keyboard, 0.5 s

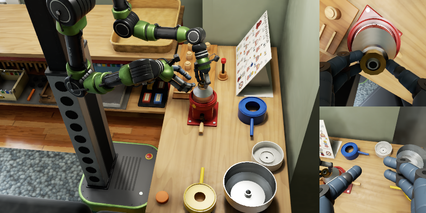R 28 977 1072, 76 64 8, 11 0 -99, 34, tips 0 -26 145, 12 25 147, -12 25 147. L 101 1225 1335, -1 100 2, 37 2 -93, 33, tips 0 27 145, 12 -23 146, -12 -23 146. Base. Camera 2190, -6 72 70, 100 9 0

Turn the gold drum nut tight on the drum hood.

L> a1 w1 e54 x16 thumb 0 -2 0 index 0 3 -1 middle 0 3 0
